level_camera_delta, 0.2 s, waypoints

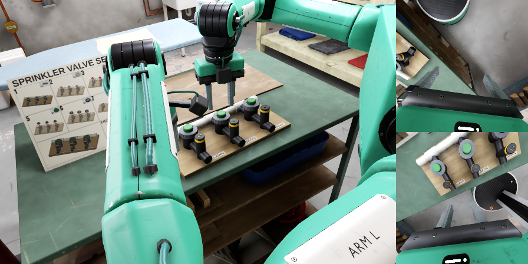R 23 405 651, -1 100 0, 97 1 23, 45. L -106 389 411, 0 100 0, -39 0 -92, 110. Base. Camera 629, -5 61 79, 100 8 0

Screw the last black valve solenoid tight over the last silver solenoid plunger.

R511489496500500499500 L500500500500500500500 B500500500
